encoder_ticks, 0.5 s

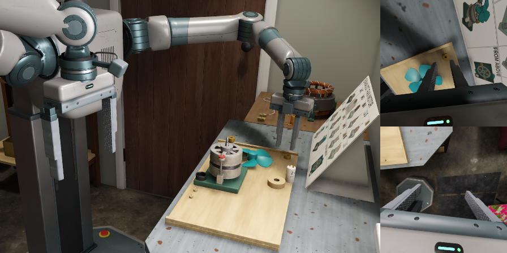R joints -24 123 31 122 -63 77 -135, 457 -375 263, 0 0 -100, 0 -100 0, 128. L joints 98 51 -109 95 -86 77 -46, 630 349 66, 0 -1 -100, 100 2 0, 37. Torso joints 646. Base. Camera 994 -867 635, -48 79 -39, 84 53 4
1770,3448,2406,3440,1332,2921,513,128,3160,2623,812,3126,1072,2922,1525,37,646,0,0,2048

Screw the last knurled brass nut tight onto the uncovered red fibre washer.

1771,3448,2406,3440,1332,2921,513,128,3139,2625,807,3098,1062,2901,1575,37,646,0,0,2048
